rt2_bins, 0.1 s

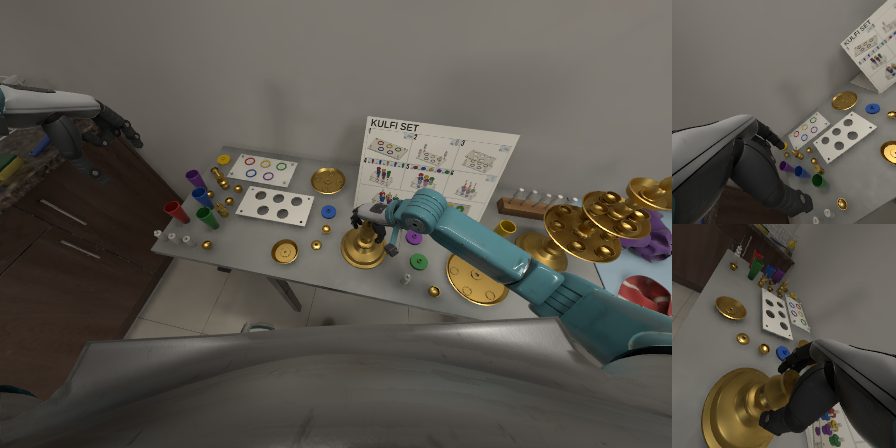R 406 -108 108, 0 -2 -100, 76 65 -1, 58, tips 15 10 124, 24 83 125, 6 83 125. L 410 350 395, 0 0 -100, -98 20 0, 50, tips 15 -2 125, 15 -91 126, 6 -43 74. Base. Head -3 59. Camera 99 -4 662, 52 -2 -85, -5 -100 0

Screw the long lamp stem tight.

0 128 128 128 128 128 170 98 128 128 128 128 128 128 128 128 128 128 128 128 128 128 128 122 128 128 128 128 128 128 128 128 128 128 128 128 128 128
